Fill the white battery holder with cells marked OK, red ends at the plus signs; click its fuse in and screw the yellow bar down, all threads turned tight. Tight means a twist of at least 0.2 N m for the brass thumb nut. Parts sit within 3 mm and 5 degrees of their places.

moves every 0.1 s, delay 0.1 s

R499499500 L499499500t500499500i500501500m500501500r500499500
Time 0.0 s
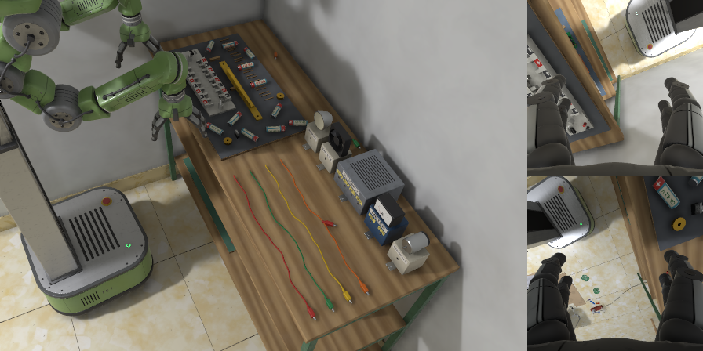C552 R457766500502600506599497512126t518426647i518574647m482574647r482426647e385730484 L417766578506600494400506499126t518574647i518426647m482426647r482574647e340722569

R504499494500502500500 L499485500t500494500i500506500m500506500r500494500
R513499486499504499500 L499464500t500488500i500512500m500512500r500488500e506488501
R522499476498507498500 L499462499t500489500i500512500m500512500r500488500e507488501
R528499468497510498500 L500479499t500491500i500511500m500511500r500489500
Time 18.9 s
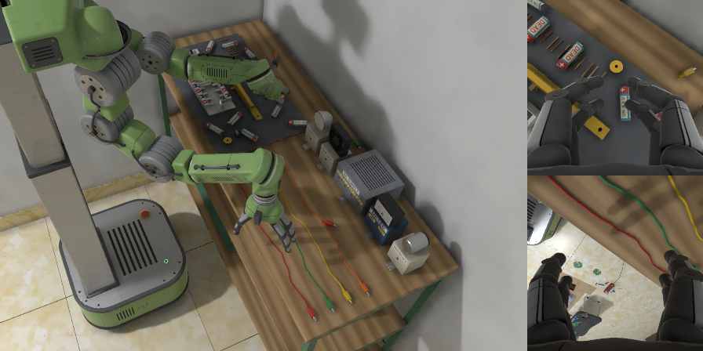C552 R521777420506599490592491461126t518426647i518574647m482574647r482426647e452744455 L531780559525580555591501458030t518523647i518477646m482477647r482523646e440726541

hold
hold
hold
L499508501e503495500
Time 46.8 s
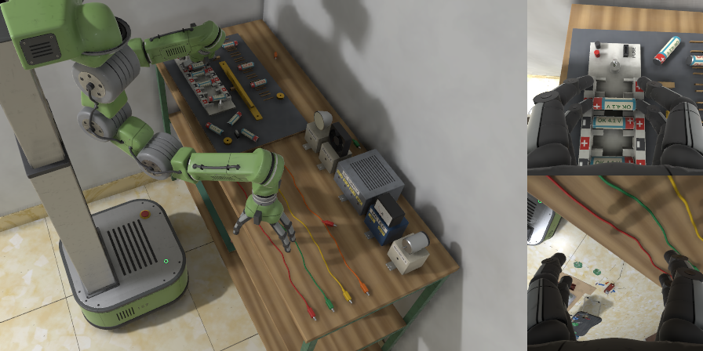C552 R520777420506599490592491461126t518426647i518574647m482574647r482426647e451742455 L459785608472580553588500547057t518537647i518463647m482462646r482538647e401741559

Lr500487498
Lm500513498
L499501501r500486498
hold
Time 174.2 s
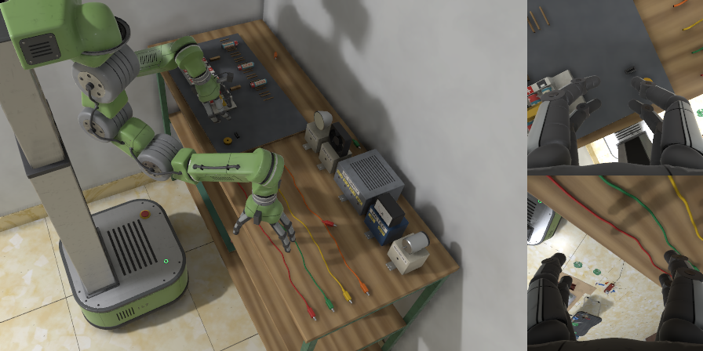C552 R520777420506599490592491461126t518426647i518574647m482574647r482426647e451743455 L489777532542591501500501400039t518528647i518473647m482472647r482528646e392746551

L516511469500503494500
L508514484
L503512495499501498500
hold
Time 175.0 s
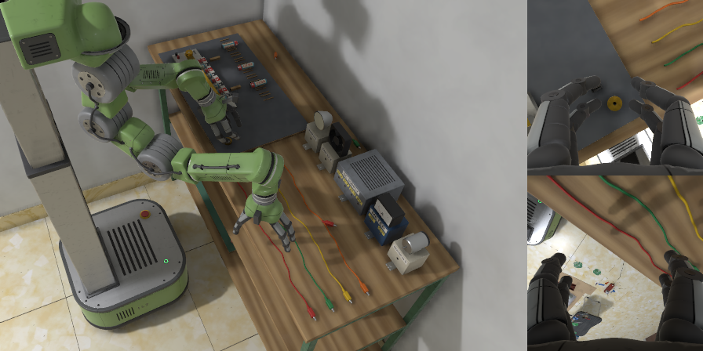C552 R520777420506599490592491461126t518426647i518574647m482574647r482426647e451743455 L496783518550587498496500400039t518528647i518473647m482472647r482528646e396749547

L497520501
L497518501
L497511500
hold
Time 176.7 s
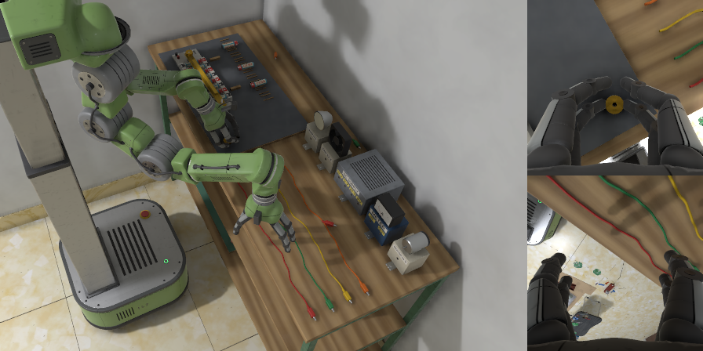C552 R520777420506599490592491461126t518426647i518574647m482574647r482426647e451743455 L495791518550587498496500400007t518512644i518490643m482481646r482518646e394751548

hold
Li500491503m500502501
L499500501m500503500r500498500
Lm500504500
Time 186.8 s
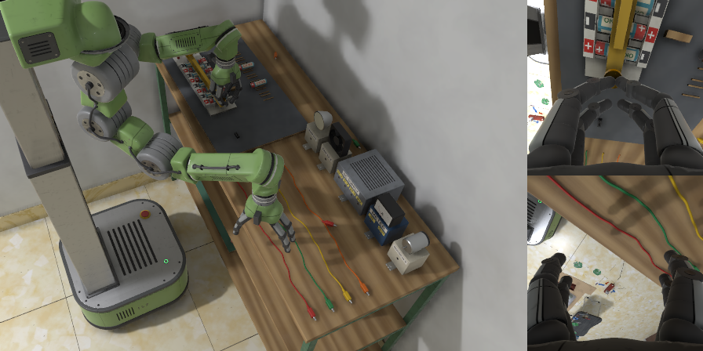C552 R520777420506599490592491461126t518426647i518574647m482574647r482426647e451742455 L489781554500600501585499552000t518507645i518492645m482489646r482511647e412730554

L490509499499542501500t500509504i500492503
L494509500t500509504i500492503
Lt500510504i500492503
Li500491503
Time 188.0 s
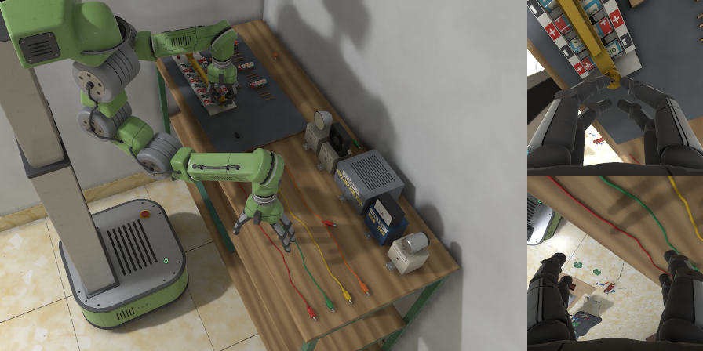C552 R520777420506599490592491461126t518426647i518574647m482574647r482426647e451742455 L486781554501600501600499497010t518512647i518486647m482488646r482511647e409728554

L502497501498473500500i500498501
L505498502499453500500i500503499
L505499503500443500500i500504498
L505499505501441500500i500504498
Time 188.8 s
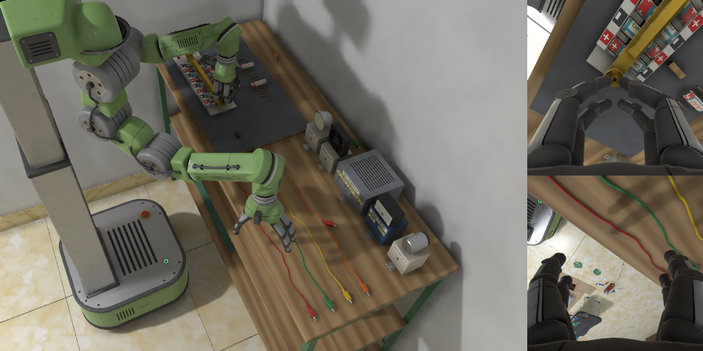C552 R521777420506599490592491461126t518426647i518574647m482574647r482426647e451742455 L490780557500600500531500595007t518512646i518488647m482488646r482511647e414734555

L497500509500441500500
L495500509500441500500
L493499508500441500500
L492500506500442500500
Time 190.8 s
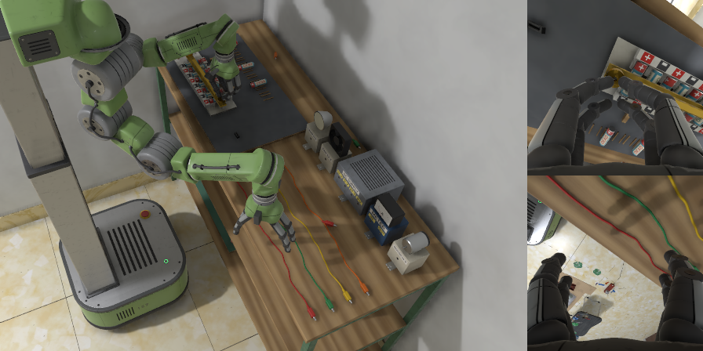C552 R521777420506599490592491461126t518426647i518574647m482574647r482426647e451742455 L488781561501600500422501562005t518511646i518490645m482488646r482511647e413741557

L499508490500566501500
L497508489500566501500t500501500i500494504
L495508489500565500500
L493508490500565500500i500493504
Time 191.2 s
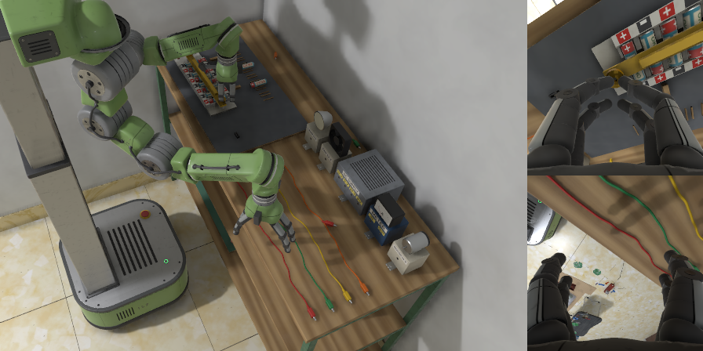C552 R520777420506599490592491461126t518426647i518574647m482574647r482426647e451742455 L490781558501600500500500600005t519511647i518491645m482488646r482511647e414737556

L491508492500565500500
L489508493500565500500i500491504
L488508495500565500500t500499500i500490505
L487508497500565501500i500489505
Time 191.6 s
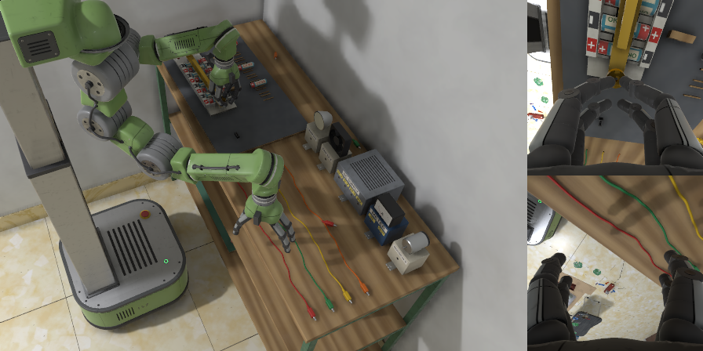C552 R520777420506599490592491461126t518426647i518574647m482574647r482426647e451742455 L488781554501600500585499553005t519513647i518492645m482488646r482511647e412734554

L487508499500565501500i500488505
L487508501499565501500t500498500i500487505
L487508504499565501500e490502501
L488508506499564501500i500486505e491506501
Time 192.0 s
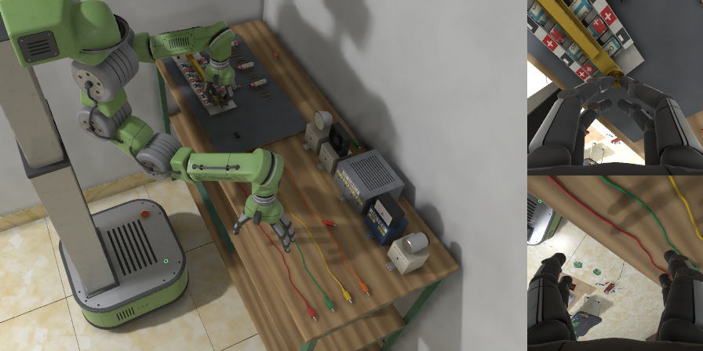C552 R520777420506599490592491461126t518426647i518574647m482574647r482426647e451742455 L484781553500600500594500467004t519512647i518492645m482488646r482511647e408730554

L489508507499565501500i500486505e492505502
L491508509500565502500i500485505e494503502
L492508510500565502500e497504502
L495508511500564502500t499499499i500485505e498502502
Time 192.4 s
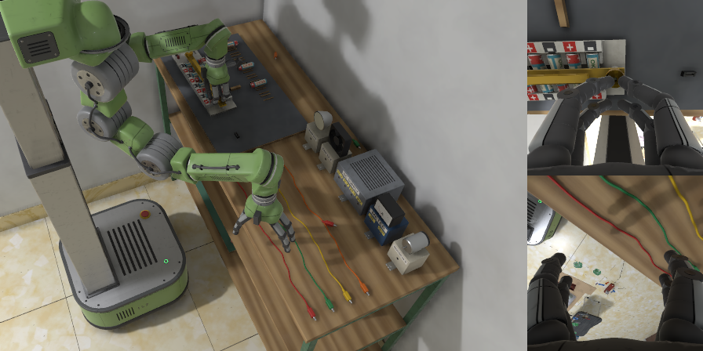C552 R520777420506599490592491461126t518426647i518574647m482574647r482426647e451742455 L481781556501600501533501406004t519511647i518491646m482488646r482511647e405731555

Re500501500 L497508511499565502500i500484506e500497503
L499508510500558502500e501499502
L499508507500535501500i500484506
hold
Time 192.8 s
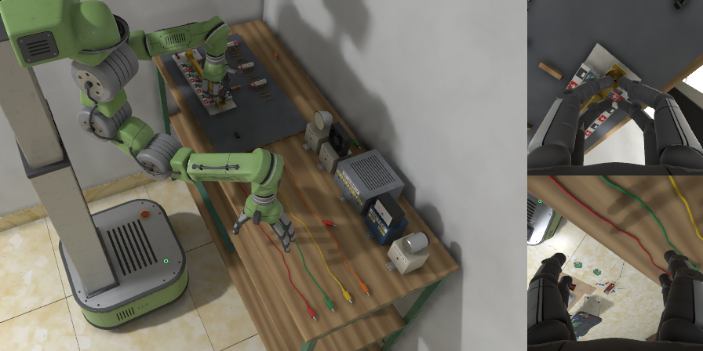C552 R520777420506599490592491461126t518426647i518574647m482574647r482426647e451742455 L481781559501600501459501409005t518511646i518490646m482488646r482511647e405730556

L498508502500503502500i500483506
hold
Lt501500500i500482506
L497506501
L497500501i500481506
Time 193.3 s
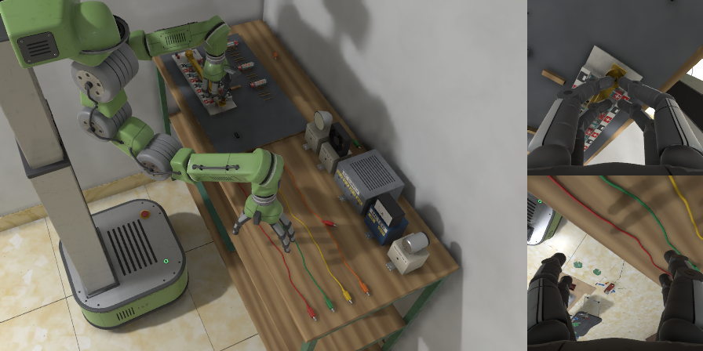C552 R520777420506599490592491461126t518426647i518574647m482574647r482426647e451742455 L481781560501600501449501414005t518511646i518490646m482488646r482511647e405731556

L497496501500493502500t500501500
L497497498500471501500
L498499493499450500500i500499500
L498499490500439500500i500512496
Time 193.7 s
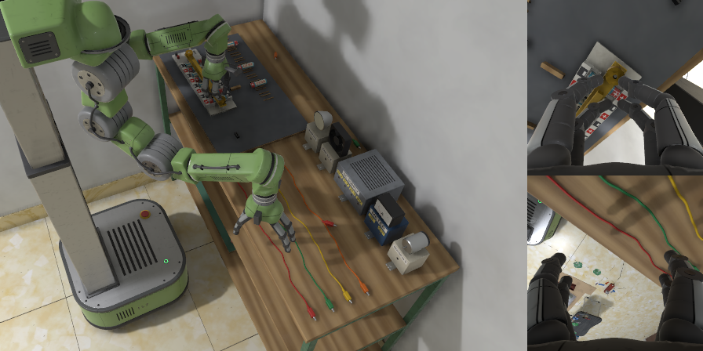C552 R521777420506599490592491461126t518426647i518574647m482574647r482426647e451743455 L481780559500600501464500407022t519512646i518474651m482488646r482511647e405731556

L500499490500437500500i500515495
L502499491500436500500
L504500492500437500500
L506500494500437500500
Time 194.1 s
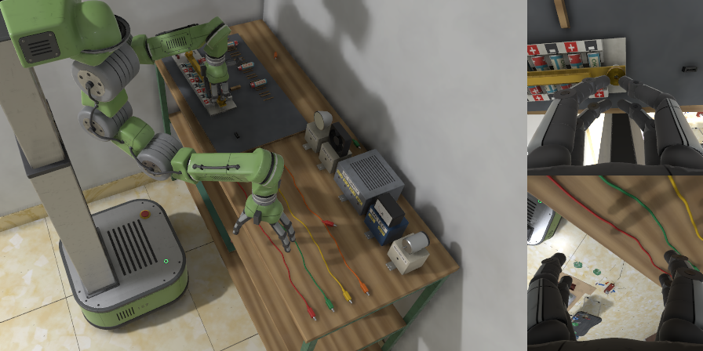C552 R520777420506599490592491461126t518426647i518574647m482574647r482426647e451742455 L481780556499600500539500408011t519512646i518485648m482488646r482511647e406735555

L508500496500437500500
L508499498500437500500
L508499500500437500500
L508499502500436499500e510505501
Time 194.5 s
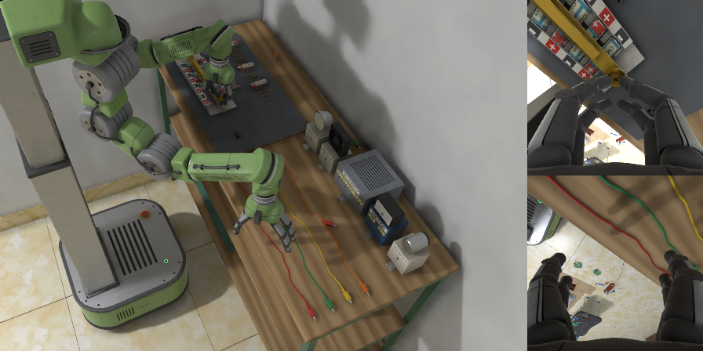C552 R521777420506599490592491461126t518426647i518574647m482574647r482426647e451742455 L484780553499600500599501484008t519512646i518488647m482488646r482511647e411739554

L508500504500437499500e508501501
L506500506500437500500e507498502
L505500507500436500500e506499502
L503499509500436500500e504501503
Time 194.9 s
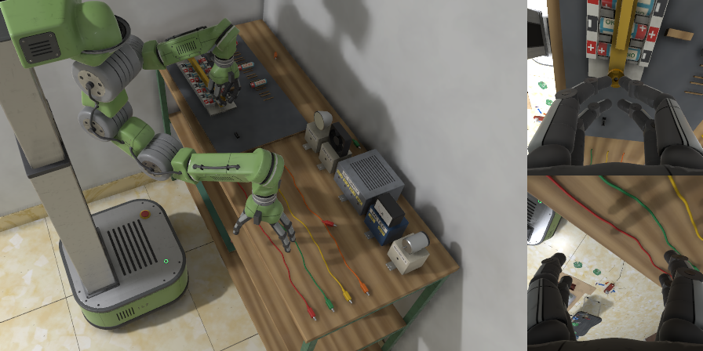C552 R520777420506599490592491461126t518426647i518574647m482574647r482426647e451743455 L488780554500600500574500567008t519512646i518488647m482488646r482511647e414740554

L502499509500437499500e503501503
L500499510500437499500e501501503
Re499496500 L497500509500437500500e500501503
L495500509500437500500e498501503
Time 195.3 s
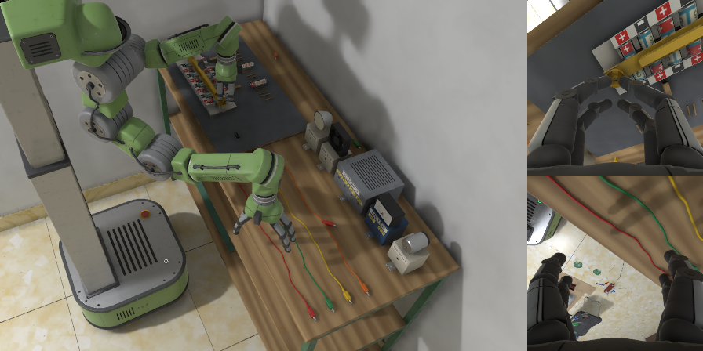C552 R520777420506599490592491461126t518426647i518574647m482574647r482426647e451743455 L490780557501600500505500600008t519512646i518488647m482488646r482511647e415740555

L493499508500437500500e497501502
L491500507500437500500e496501502
L491500505500436500500e494500501
Re500500500 L490499503500436500500e492498500
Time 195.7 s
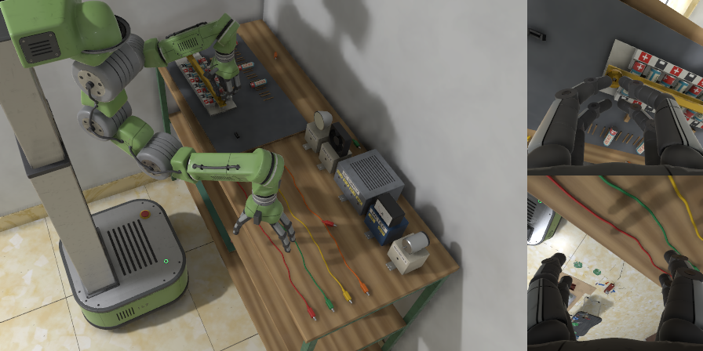C552 R520777420506599490592491461126t518426647i518574647m482574647r482426647e451742455 L488780561500600500425500566008t519512646i518488647m482488646r482511647e414741556

L489500501500437500500
L489501499500437500500
L491504498500444500500
L495507499500466500500
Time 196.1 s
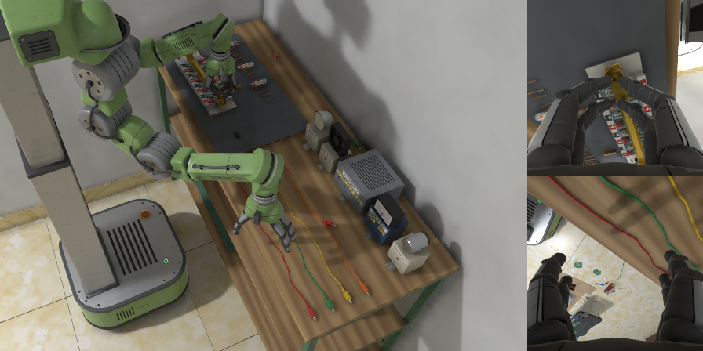C552 R520777420506599490592491461126t518426647i518574647m482574647r482426647e451742455 L484780562500600501402500483008t519512646i518488647m482488646r482511647e411743556

L499509500500495500500
L502508502500528500500
L505508502500552501500i500498502
L507507502501563501500t500499501
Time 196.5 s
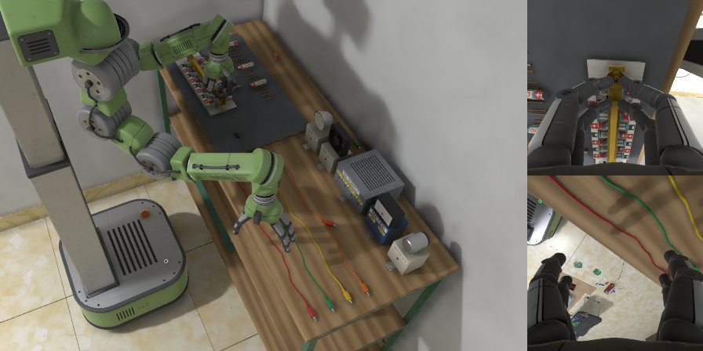C552 R520777420506599490592491461126t518426647i518574647m482574647r482426647e451742455 L484782562501600500409501458007t519512646i518490645m482488646r482511647e411745557

L507507500501566501500i500498503
L507508497501565501500
L506508495501565501500i500497503
L504508494501565501500t499498500
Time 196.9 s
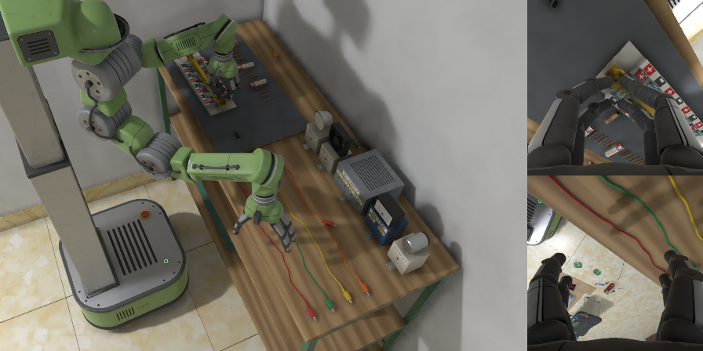C552 R520777420506599490592491461126t518426647i518574647m482574647r482426647e451742455 L488781562501600500410501543006t519512647i518490645m482488646r482511647e413741557

L503508492500565500500i500496503
L501509491500565500500
L499509491501565500500i500495503
L497509491501565500500
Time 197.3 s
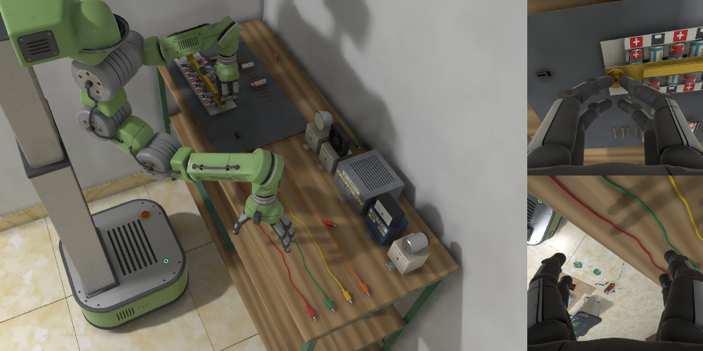C552 R520777420506599490592491461126t518426647i518574647m482574647r482426647e451742455 L490781558501600499478501597006t518512647i518490646m482488646r482511647e415737556

L495509491500565500500t500498499
L492509492500565500500t500498499i500494504
L491509493500565500500
L489509495500565500500
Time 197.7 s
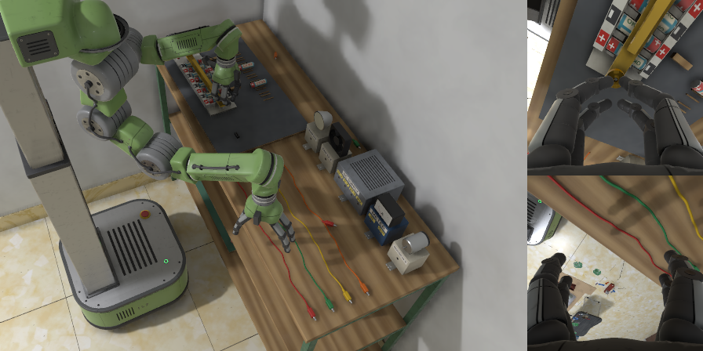C552 R520777420506599490592491461126t518426647i518574647m482574647r482426647e451742455 L489781555500600500562500578006t518512647i518490646m482488646r482511647e413734555

L488509497499565500500t500497499i500493504
L488509499499566500500
L488509501499566500500i500492504
L488509503499565500500e489502501
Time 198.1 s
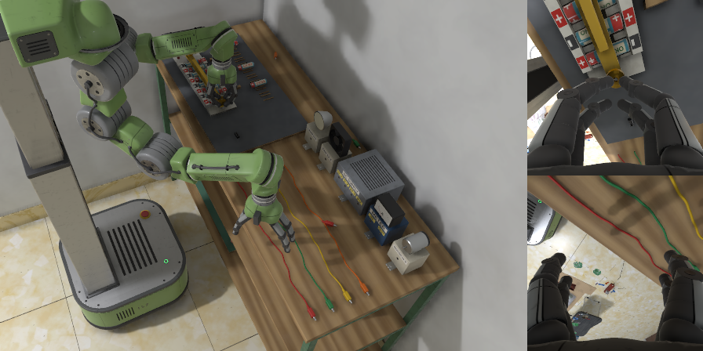C552 R520777420506599490592491461126t518426647i518574647m482574647r482426647e451742455 L486781553500600500599500512006t518512647i518490646m482488646r482511647e409731554

L489509505499565501500i500492504e491506501
L490509507499565501500e493507502
L492509509499565501500t500497498i500491504e494506502
L494509510499565501500e496504502
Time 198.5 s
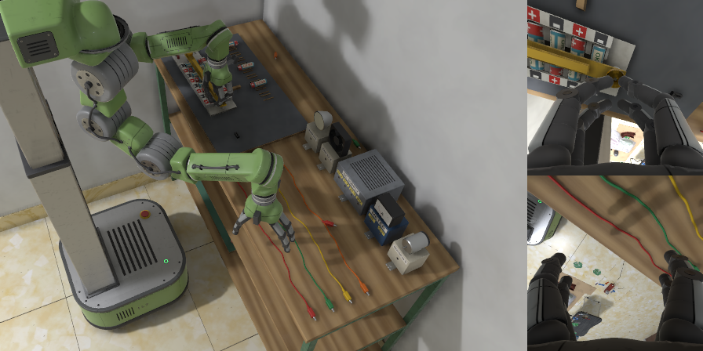C552 R520777420506599490592491461126t518426647i518574647m482574647r482426647e451742455 L482782555500600500563500422006t519512647i518490646m482488646r482511647e406731554

L496509511500565501500i500491505e498504502
L498508511500565502500
L500508509499558502500
L500509506499535502500i500490505
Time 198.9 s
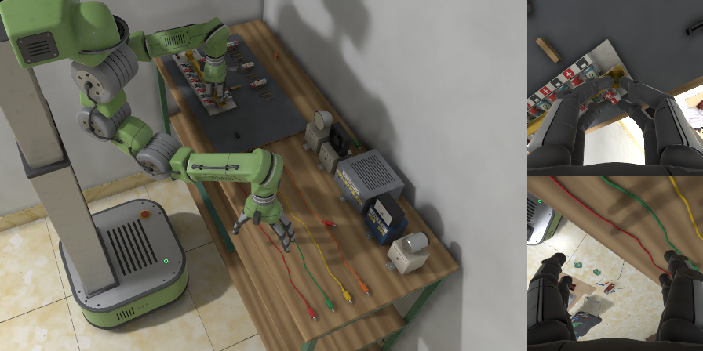C552 R520777420506599490592491461126t518426647i518574647m482574647r482426647e451742455 L481782558501600501478502402006t519512646i518490646m482488646r482511647e405731555

L499509503499514502500
Li500489505
Lt499496499
L498507500
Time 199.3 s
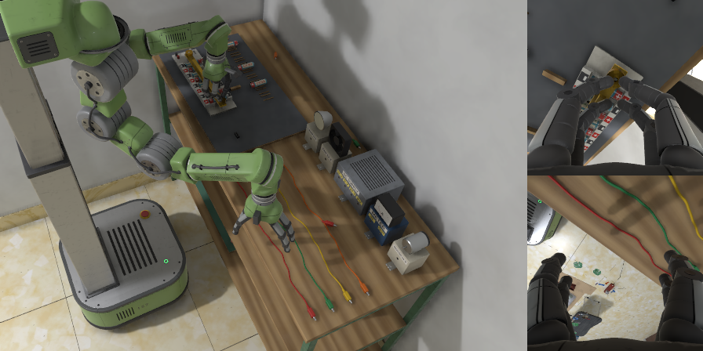C552 R520777420506599490592491461126t518426647i518574647m482574647r482426647e451742455 L482782560501600500450501414006t519512646i518490646m482488646r482511647e405729556

L498501500i500488505
L497497499500494501500
L497497497500471501500t501500500
L497499493500450501500t501502501
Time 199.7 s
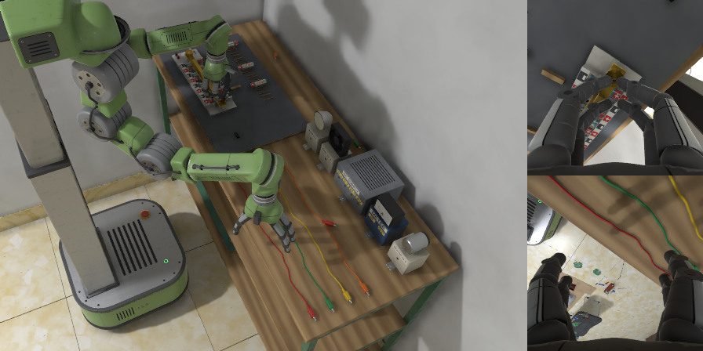C552 R520777420506599490592491461126t518426647i518574647m482574647r482426647e451742455 L481781559500600500452500412007t518509646i518486649m482488646r482511647e405729556

L498499491500439500500t501503501i500504498
L500499490500437500500i500508496
L502499491500437500500i500509496
L504500492500436500500
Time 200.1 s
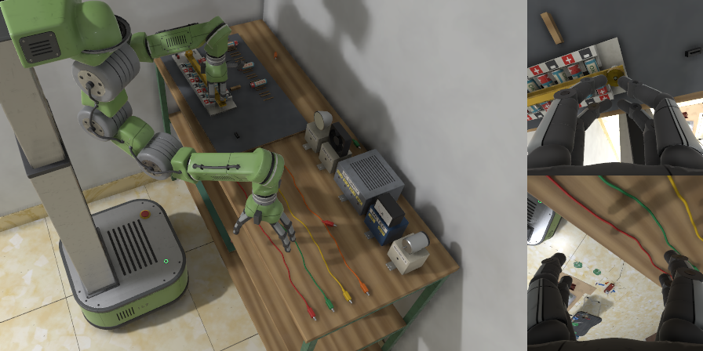C552 R520777420506599490592491461126t518426647i518574647m482574647r482426647e451742455 L481780556499600500528500404012t519511646i518483649m482488646r482511647e406733555

L506500494500436500500
L507500496500437500500
L508500498500437500500
L508500499500436499500
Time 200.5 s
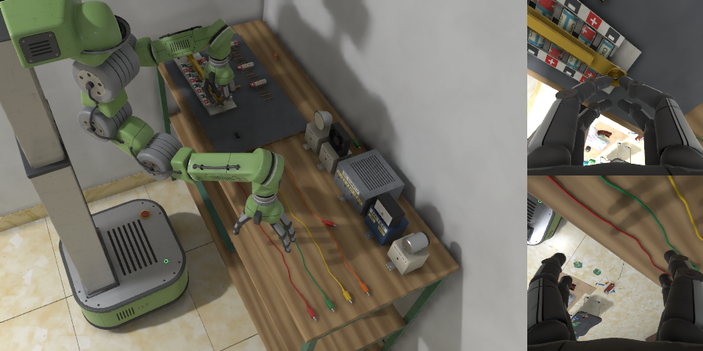C552 R521777420506599490592491461126t518426647i518574647m482574647r482426647e451742455 L484781553499600500593501462007t519511647i518488647m482488646r482511647e409737554

L508499501500436499500
L507499504500437500500e510505501
L506499506500437500500e508500502
L505500507500437500500e506500502
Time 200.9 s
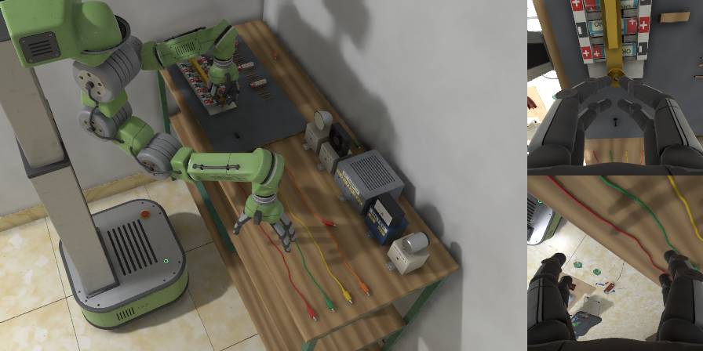C552 R520777420506599490592491461126t518426647i518574647m482574647r482426647e451742455 L488780554500600500587500549007t519511647i518488647m482488646r482511647e414741554

L504500509500437500500e505501503
L502500510500437500500e503501503
L499499510500437500500e500500503
Re501499500 L497499509500437499500e499502503
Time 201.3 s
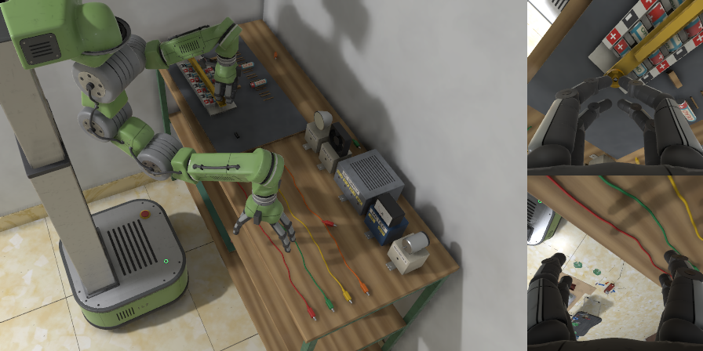C552 R520777420506599490592491461126t518426647i518574647m482574647r482426647e451742455 L490781556500600500527500596007t519511647i518488647m482488646r482511647e416741555

L495499509500436499500e497501503
L493500508500437500500e495500502
L492500507500437500500e495499502
L490500505500437500500e495501501
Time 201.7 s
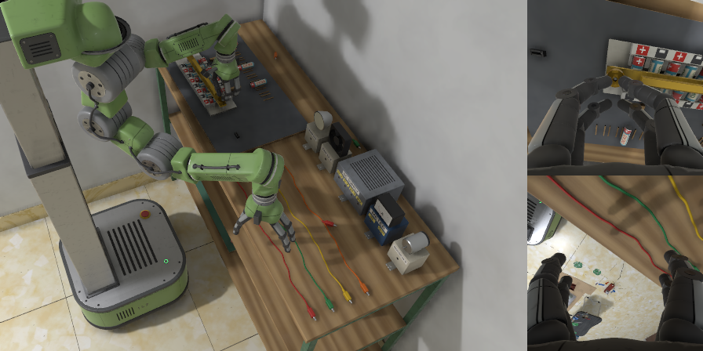C552 R520777420506599490592491461126t518426647i518574647m482574647r482426647e451742455 L489780560501600500441500581007t519511647i518488647m482488646r482511647e414741556

L490499503500437500500e494500500
L489500501500436500500e492500500
L490501499500436500500e493503499
L490504498500444500500e494506499
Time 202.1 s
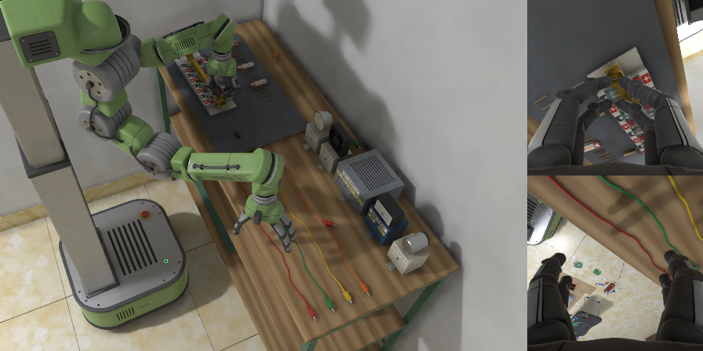C552 R520777420506599490592491461126t518426647i518574647m482574647r482426647e451742455 L485781562500600501400500494007t519511647i518488647m482488646r482511647e412741556

L494507498500466500500
L498509500500495500500
L502509502500528500500
L505508503500552501500
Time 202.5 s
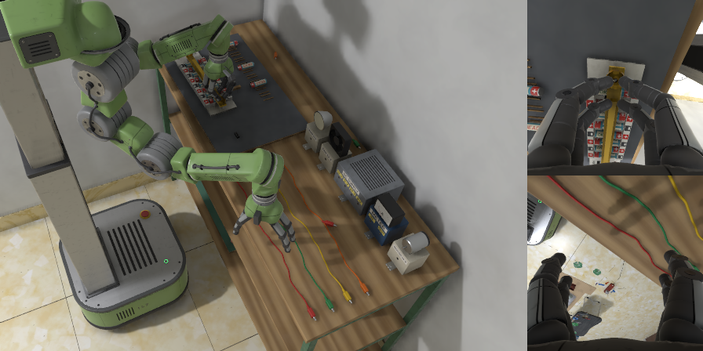C552 R520777420506599490592491461126t518426647i518574647m482574647r482426647e451742455 L483782561500600501415501447006t519512647i518490645m482488646r482511647e410743556

L507508502501563501500i500498502
L508508500501565501500
L507508498501565501500t499499500
L506508496501565501500i500497503
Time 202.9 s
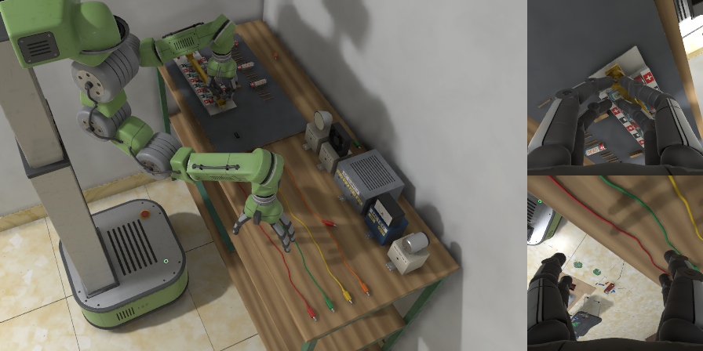C552 R520777420506599490592491461126t518426647i518574647m482574647r482426647e451742455 L487782562501600500403501522006t519512646i518490645m482488646r482511647e412740557

L505508494501565501500
Re500501500 L504508493501565500500i500496503e501490497
L502508492501565500500t500498500i500495504
L500508491501564500500t500497500
